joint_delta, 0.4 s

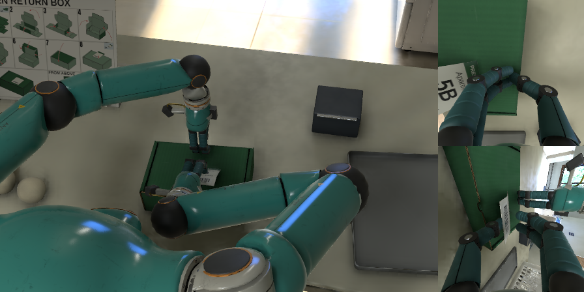R joints 76 40 -88 135 6 -102 103, 427 -53 144, 82 8 -56, 56 6 83, 16, tips 0 -17 146, 12 16 147, -12 16 146. L joints 94 17 -77 51 85 -81 -122, 563 -21 93, 0 -1 -100, 100 9 0, 0, tips 0 5 142, 12 -5 145, -12 -4 145. Torso joints 461. Base. Camera -245 -333 1061, 63 21 -75, 25 -97 -6

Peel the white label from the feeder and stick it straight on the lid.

R505502506506498493495501t500499500i500500500m500500500 L505507504510502492504500t500500501i500498501m500498501 B500500500
